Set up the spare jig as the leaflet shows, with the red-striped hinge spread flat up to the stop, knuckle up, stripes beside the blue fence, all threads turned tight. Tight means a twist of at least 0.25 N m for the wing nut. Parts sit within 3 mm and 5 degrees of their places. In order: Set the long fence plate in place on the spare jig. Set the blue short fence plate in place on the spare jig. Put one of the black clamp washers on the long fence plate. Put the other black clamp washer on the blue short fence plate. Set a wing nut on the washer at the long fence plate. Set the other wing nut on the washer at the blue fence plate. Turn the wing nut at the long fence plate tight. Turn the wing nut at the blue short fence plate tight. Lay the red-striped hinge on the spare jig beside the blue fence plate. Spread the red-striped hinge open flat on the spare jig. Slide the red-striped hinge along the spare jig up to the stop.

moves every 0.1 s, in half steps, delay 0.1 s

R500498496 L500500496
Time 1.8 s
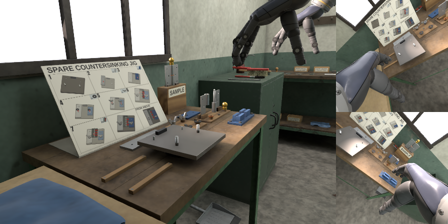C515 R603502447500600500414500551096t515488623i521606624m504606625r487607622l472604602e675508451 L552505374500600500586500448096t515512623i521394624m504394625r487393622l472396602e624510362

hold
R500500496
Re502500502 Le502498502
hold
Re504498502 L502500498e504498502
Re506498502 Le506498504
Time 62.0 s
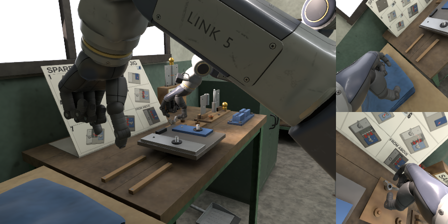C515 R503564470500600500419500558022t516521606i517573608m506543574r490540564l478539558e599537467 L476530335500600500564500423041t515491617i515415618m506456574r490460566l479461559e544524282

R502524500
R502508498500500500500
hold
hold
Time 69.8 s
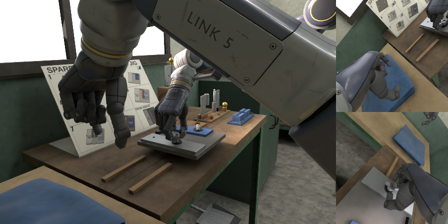C515 R504558403500600500449500414022t517521607i517573608m506544572r490540563l478540557e576525469 L476530335500600500564500423041t515491617i515415618m506456574r490460566l479461559e544524282

R504478502m500500501r500500502
R503462506500502500500
R507456537500522500500l500499501
R512456577500546500500
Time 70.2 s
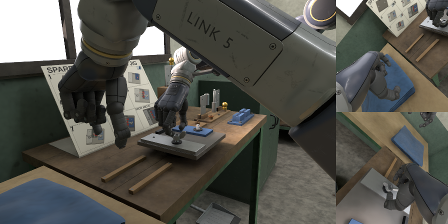C515 R504553403500600500449500414022t517521607i517573608m506544574r490540566l479540559e576523470 L476530335500600500564500423041t515491617i515415618m506456574r490460566l479461559e544524282

R515460606500560500500
R516466618500566500500e564510529
R516476620500570500500e562510523
R516486620500570500500e559514513
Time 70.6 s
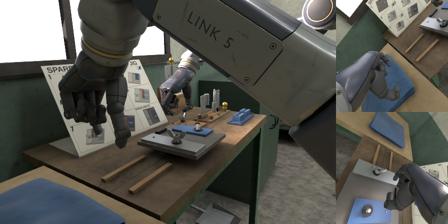C515 R506545424500600500419500442022t517521607i517573608m506544574r490540566l478539559e587526476 L476530335500600500564500423041t515491617i515415618m506456574r490460566l479461559e544524282

R516496620500570498500e554518504
R516504620502570498500e546516498
R516518620502570498500e543520492
R516532620502568500500e537522485
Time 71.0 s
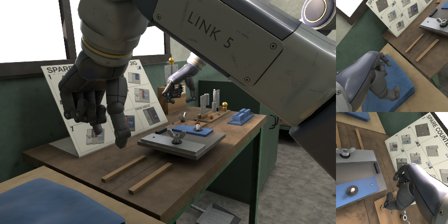C515 R509543450500600499400500491022t517521607i517573608m506544574r490540566l478539559e600529477 L476530335500600500564500423041t515491617i515415618m506456574r490460566l479461559e544523282

R514550618500568500500e534526479
R513564611500564500500e526526472
R512570591502554498500e520522472
R510570569502542498500
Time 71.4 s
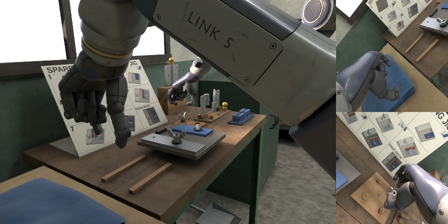C515 R512553475500600499409500541022t517521607i517573608m506544574r490540566l478539559e608535473 L476530335500600500564500423041t515491617i515415618m506456574r490460566l479461559e544524282

R507562541502524500500
R505550514
R502528500
R500510498
